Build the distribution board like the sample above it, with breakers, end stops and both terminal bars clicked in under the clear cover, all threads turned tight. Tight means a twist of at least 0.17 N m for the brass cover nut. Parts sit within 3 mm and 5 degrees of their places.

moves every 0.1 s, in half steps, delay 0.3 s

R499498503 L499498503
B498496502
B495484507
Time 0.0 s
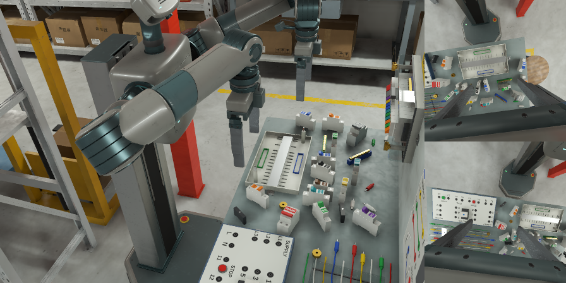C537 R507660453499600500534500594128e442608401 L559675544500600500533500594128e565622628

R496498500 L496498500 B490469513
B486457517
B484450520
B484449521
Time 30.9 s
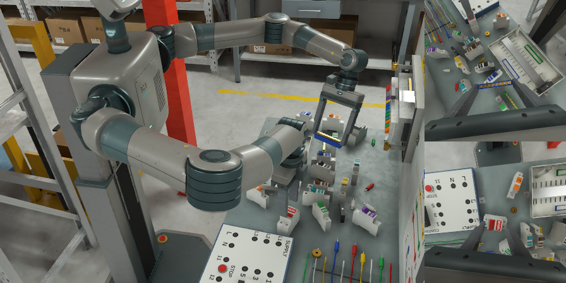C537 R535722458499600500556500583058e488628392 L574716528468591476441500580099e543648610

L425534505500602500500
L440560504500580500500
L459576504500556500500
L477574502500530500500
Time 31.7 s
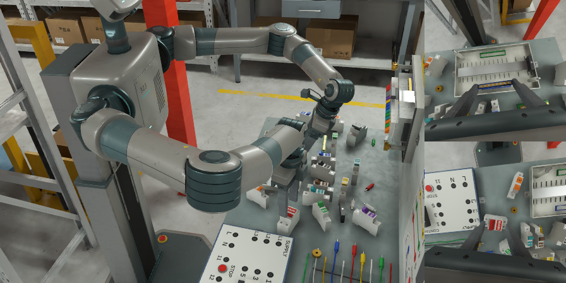C537 R535722458499600500556500583058e488628392 L554729529461591513532500595099e545655597

hold
hold
R499516498 L500508500
R501534497 L502520499497498499500
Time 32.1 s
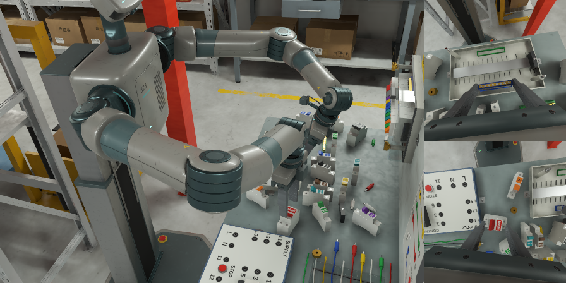C537 R535722458499600500556500583058e488628392 L554733529461591514533500594099e545657596

R501548497 L501526497
R500548500 L500528500
R498534501 L498526501
R496516501500500500473 L496526501
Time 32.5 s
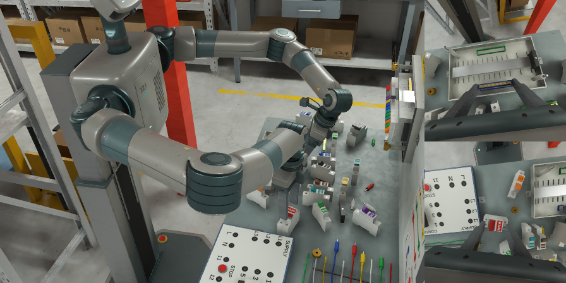C537 R535726457499600500556500583058e488631392 L554736529461591513532500595099e545658596

R496504501 L494522502
L492526503
L492528503
hold
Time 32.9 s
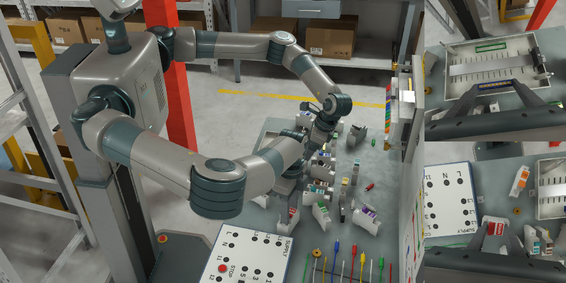C537 R535731458499600500556500583044e489634393 L554739529462591513532500595099e544660595

L494516500e499504498
L496506501
L496500501
L498496501
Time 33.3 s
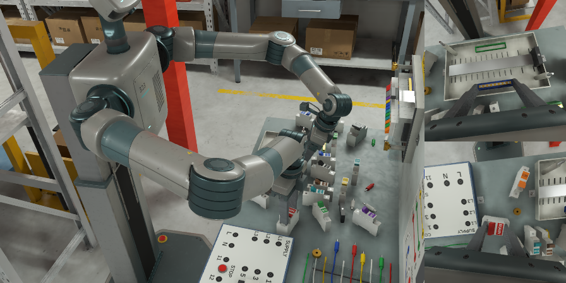C537 R535731458499600500556500583044e489634393 L554739529462591513532500595099e545660595

hold
L497494499
hold
hold
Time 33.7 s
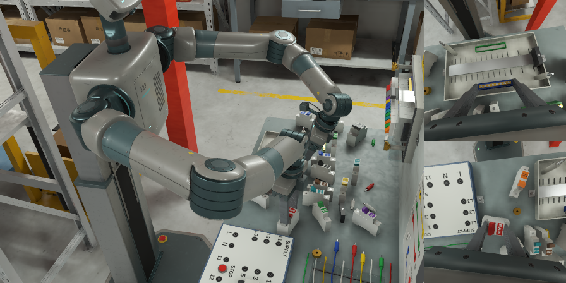C537 R535731458499600500556500583044e489634393 L554739529462591513532500595099e545659595

L497494499498500501515
hold
hold
L499500503500500500500
R498490501 L499490503
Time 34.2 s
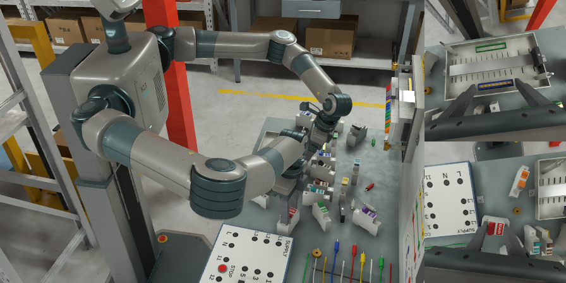C537 R535731458499600500556500583044e489634393 L554738528462591513532500595114e545659596

R498468501 L498472501
R500436506 L501442502502498499500
R501400515499504498500e495444504 L502412506503494497500
R501386538499514498500e508434523 L515396518508478493494
R507394572500526500500e527434546 L534396535514458486500
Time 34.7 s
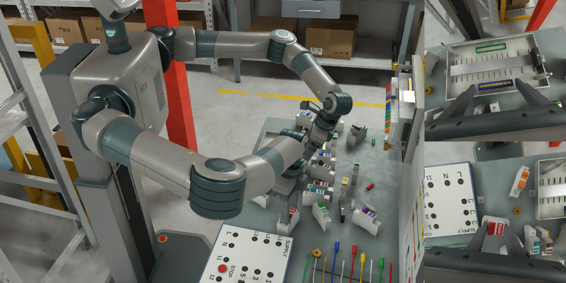C537 R536728457499600500556501583044e488632392 L555736528461591513532500595114e545657596

R510420605500538500500 L552418551521436482494
R514454627500548500500 L565450564524420479500
R516478639500552500500 L572476570524412479494
R515492643500554500500e570488613 L574492569524408477500e491474541
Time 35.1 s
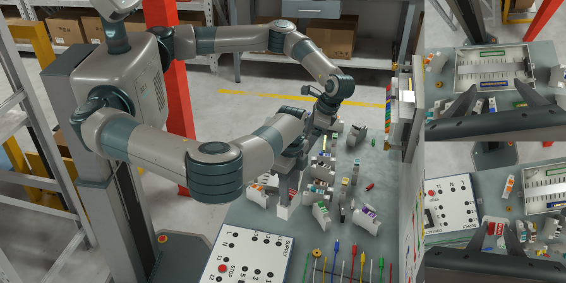C537 R536711465500600500564500577044e492621398 L558719532465593512517493598102e545647601

R513496644500554500500e566492621 L574496569524408477494
R513496644502554499500e560490625 L573498567522406477500
R513496644502556499500e554498627 L571498568519406476494
R514496641502556499500e547498630 L574498569517406477500
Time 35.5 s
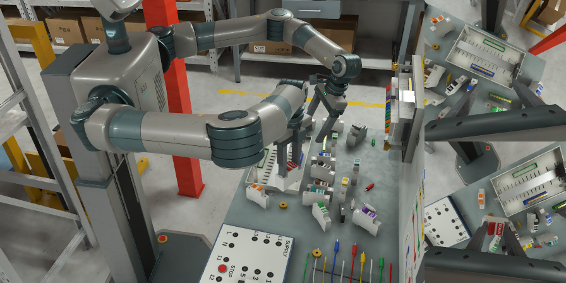C537 R539707488499600500584501555044e504617417 L571715543471595509465481592090e543641609

R513498642500556500500 L574500569515406478494
R513498642499554498500 L574500569514404480500
R514498641501554497500 L573498567512404481494
R514498641501554497500 L573498567510404480500
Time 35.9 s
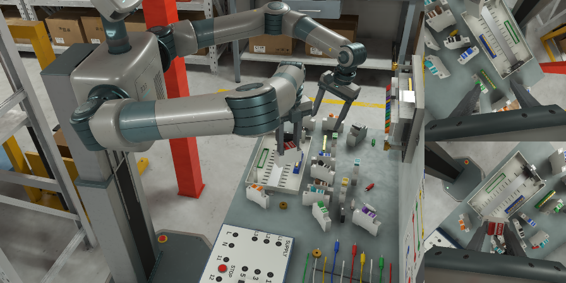C537 R542707512499600500597501525044e512616440 L583715555479598506420480557078e541639616

R513506638502552499500 L572496565508404480494
R511520632502550499500 L572496565506402481500
R511542613502542499500 L572498565504404482494
R509566586501532497500 L570500564503406484500
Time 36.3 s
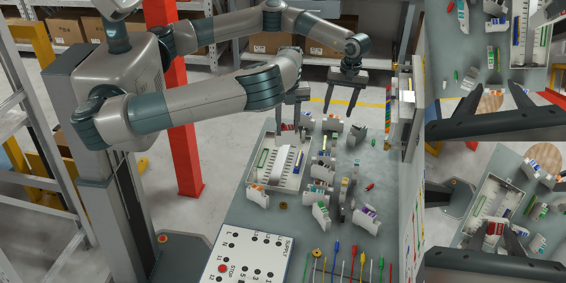C537 R545707537499600500600501493044e516618463 L596716567488599503401487503066e540639620

R508574557499520498500 L560504555501420485500
R503568531 L544510540500440489500
R500548513 L525512523499462492500
L510508511
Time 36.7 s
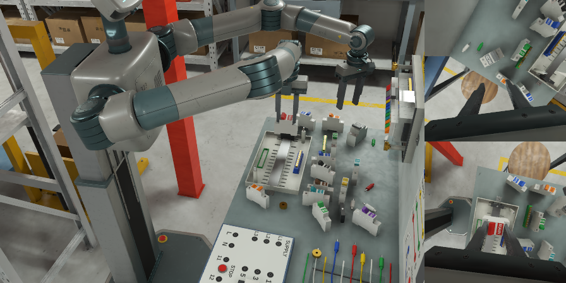C537 R547715556499600500595501470044e516626481 L609716578496600501414497449060e539639622

R497508497
hold
L497498499
hold
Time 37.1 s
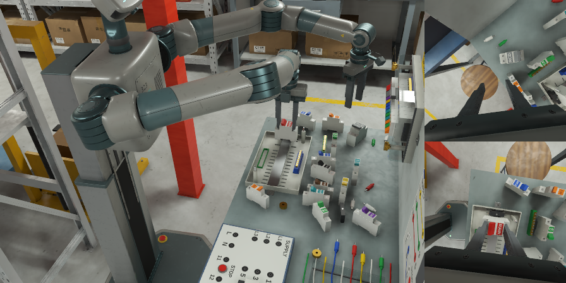C537 R548723559499600500594501467044e516630483 L614718582500600500427500432060e539640623

hold
hold
L494496496
R497496497
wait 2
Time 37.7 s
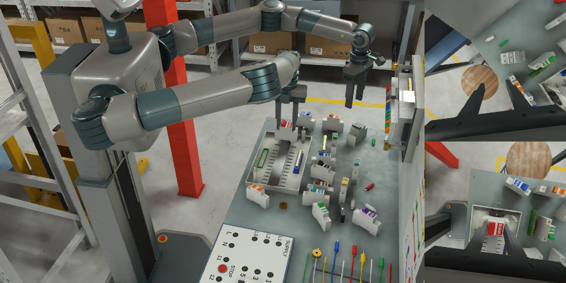C537 R548724558499600500594501467044e516630483 L614718583500600500427500432060e539641623

hold
R498508501502500499500
R499518504501500497500
R499526504
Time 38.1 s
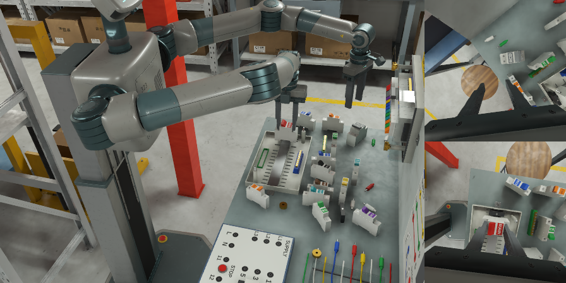C537 R548724558499600500594501467044e516630483 L614718582500600500427500432060e539640623

R499526503
R497526499
R496526499
R497524499 L497498497
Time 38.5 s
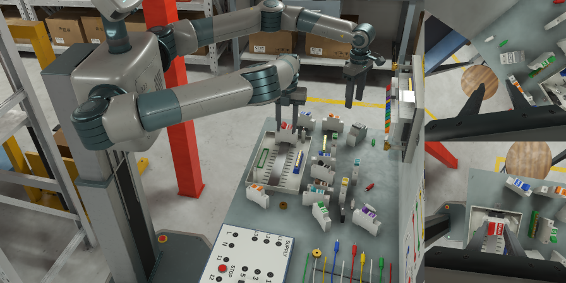C537 R548728559500600500594500467044e517633484 L614718582500600500427500432060e539640623

R497530499
hold
hold
R497518497500500500500
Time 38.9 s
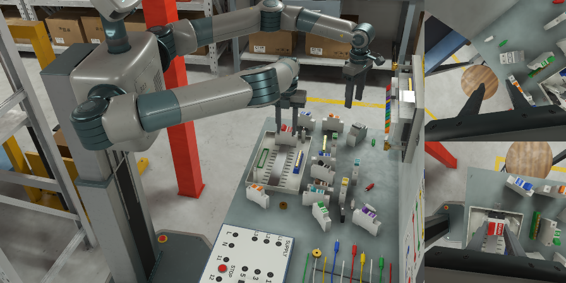C537 R548729559501600500594499467044e517634484 L613718582500600500427500432060e539641623

R497506497
R497500497e499498498
R497496497e499494504
R497494497
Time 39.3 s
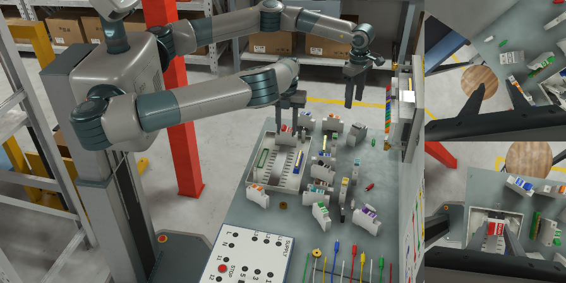C537 R548730559501600500594500467044e517634484 L613718582500600500427500432060e539641622

hold
hold
hold
R497494499500500500514 L495496485497500497500
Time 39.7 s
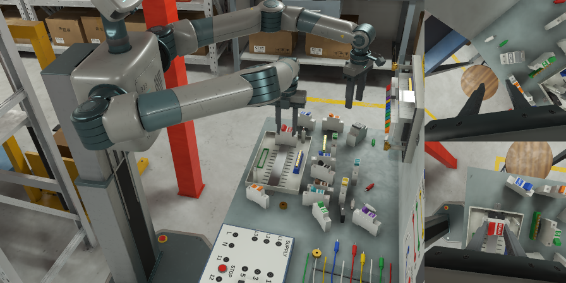C537 R548730559501600500594500467044e517633484 L614718582500600500427500432060e539641623

L492498467494500494500
L489500440490500491500
R495496498 L487502417486500486500e501504497
R495482498 L487504405483500483500
R498460494 L486504403481500483500
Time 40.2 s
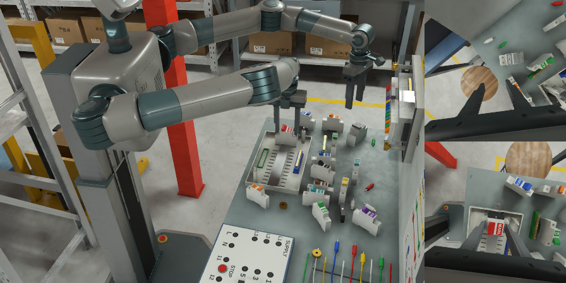C537 R548729559501600500594500467058e516632484 L613718579502600498427500432060e538641624

R505434477502504499500 L487508422485500486500
R514420455502508499500 L489512445488500491500
R523436422502512499500 L493510469
R531462396502514499500
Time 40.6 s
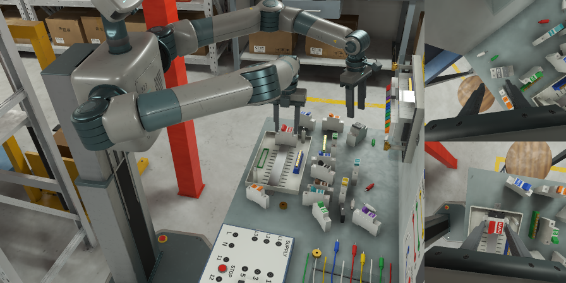C537 R548725559500600500594500467058e516629483 L612719564511599489427501432060e538641625

R535484379502516499500 L497500492497500499500
R539494371501518497500
R539496371501518497500
R537498372503518497500
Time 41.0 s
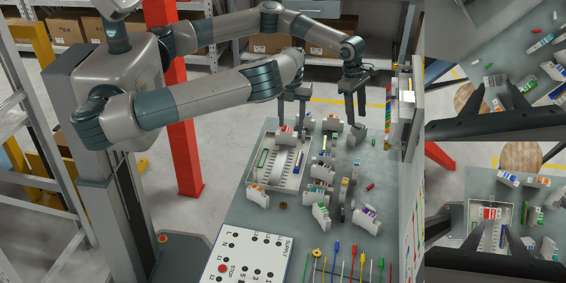C537 R552716546501600502592499461058e517623468 L611721559514598485427500432060e538643624

R537498372504518499500e488500402
R538500369504518499500
R538498369502518499500
R538500369501518497500
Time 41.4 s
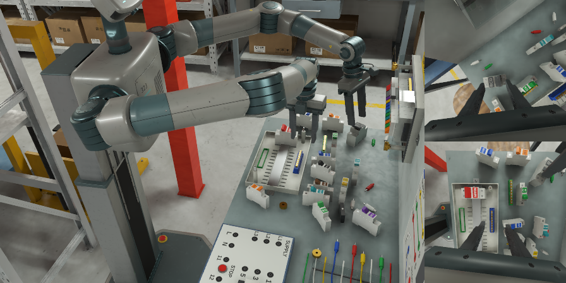C537 R560716524503600503587499451058e515622450 L611721559514598485427500431060e538643625

R539498371501518497500
R539498371501518497500
R540498373504518499500
R539498371504518499500
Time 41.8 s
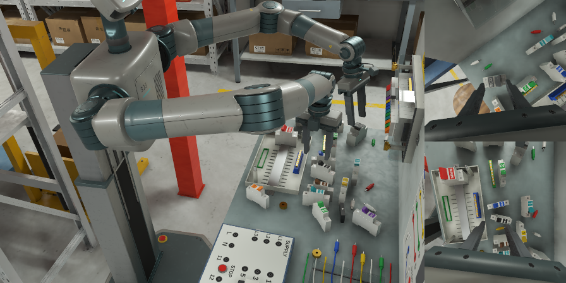C537 R567716502504600504582499442058e512622434 L611721558514598485427500432060e538643625

R539498371504518499500
R539498371501518497500e477516447
R539500371501518497500e480514456
R543500376501516497500
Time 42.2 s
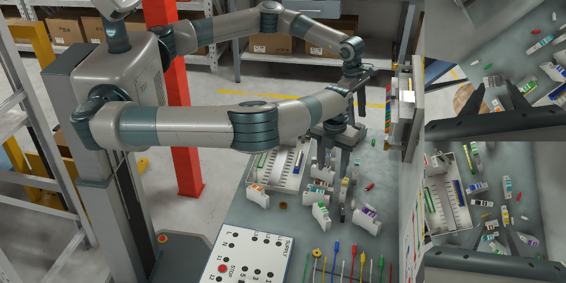C537 R574716481505600506575500434058e507625421 L611721559514598485427500432060e538643625

R551506393502514499500
R557514416502510499500
R545526448
R525534476
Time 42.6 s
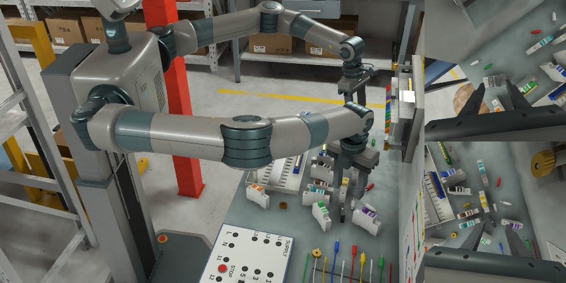C537 R581716460507600507568500427058e504627414 L611721558514598485427500432060e538643625

R508526493
R500514500
hold
hold
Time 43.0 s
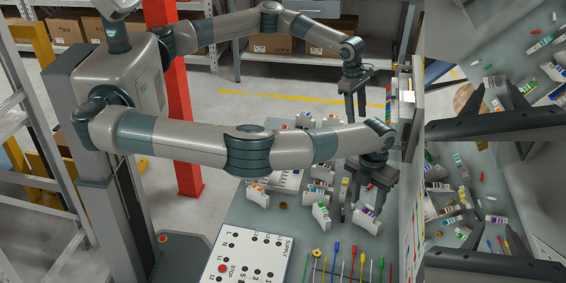C537 R589721451507600507565501424058e506633416 L611721558514598485427500432060e538643625

hold
hold
hold
L498498501
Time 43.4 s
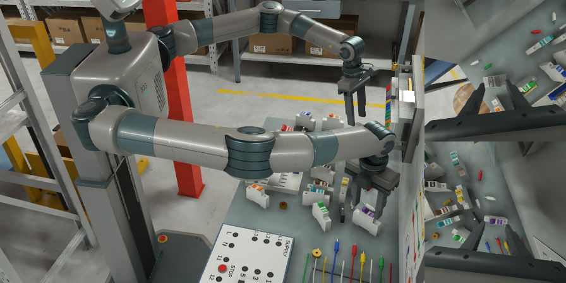C537 R589722451507599507565501424058e506633416 L611721558514598485427500432060e538643625

R496498501
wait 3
L499508498
L499520498
L501532496
L502536495500498500500
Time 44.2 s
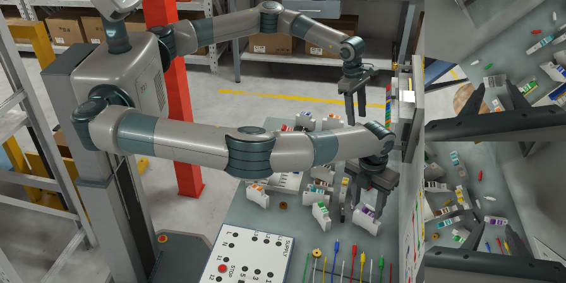C537 R589722451507599507565501424058e506633416 L611721559514598485427500432060e538643625

L504534494
L502530495
L501520497
L499508498
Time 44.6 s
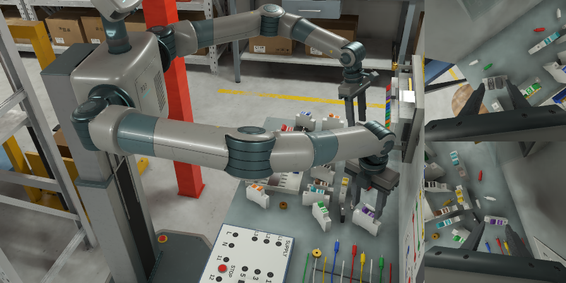C537 R589722451507599507565501424058e506633416 L612727558514598485428499431060e539646623

hold
hold
L496498499500500500471
hold
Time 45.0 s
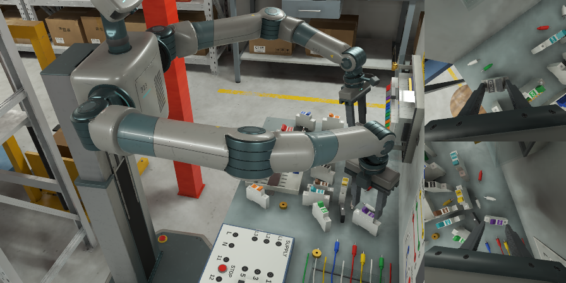C537 R589722451507599507565501424058e506633416 L613730558514598485428500431060e539648623

L497498499
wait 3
L497480499
L497456499
L495420498
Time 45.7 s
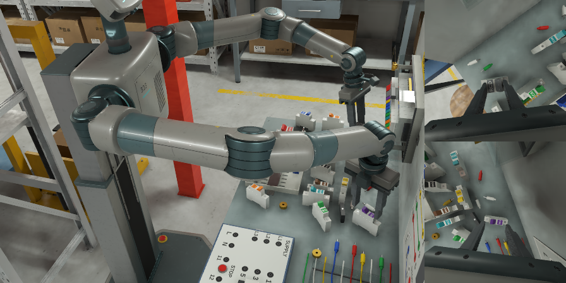C537 R589722451507599507565501424058e506633416 L612730558514598485428499431044e539648623

L489394498501504497500
L471382496500512500500
L448384491500524500500
L417410487500538500500e481456536
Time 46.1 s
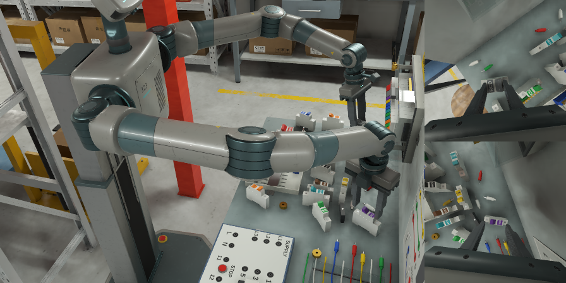C537 R589722451507599507565501424058e506633416 L612723558514598485428500431044e538643624

L390438484500548500500
L372466482501556502500
L364482481501560502500
L361492480501562502500
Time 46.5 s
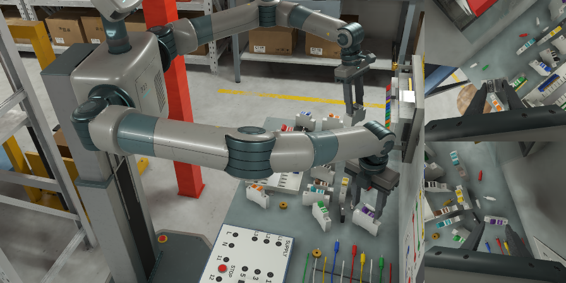C537 R589722451507599507565501424058e506633416 L603705556512598483418501443044e535635631

L360496478499564503500
L359500480499564503500e482500528
L359500480499564503500
L360500482501562502500
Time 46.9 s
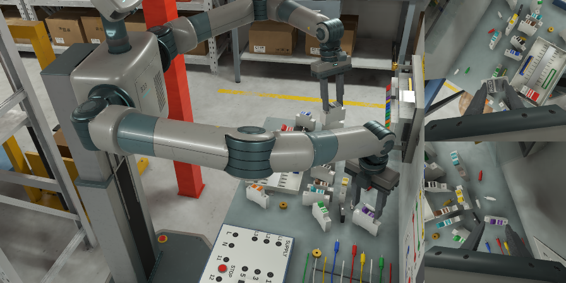C537 R589722451507599507565501424058e506633416 L581702553506598480404501474044e530634639

L364506483501560502500
L383532487501552502500
L408562493501542502500
L445582501499526503500
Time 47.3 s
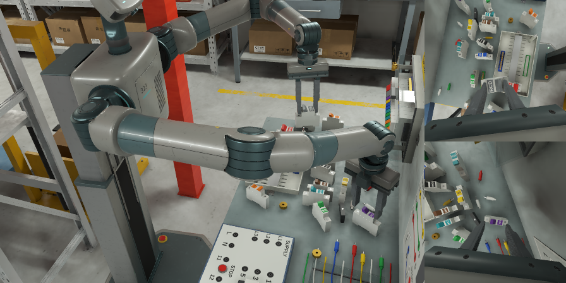C537 R589722451507599507565501424058e506634416 L558703550498598480401501510044e528634643

L472588506e501544502
L489576506e499536503
L497558503
L497534503
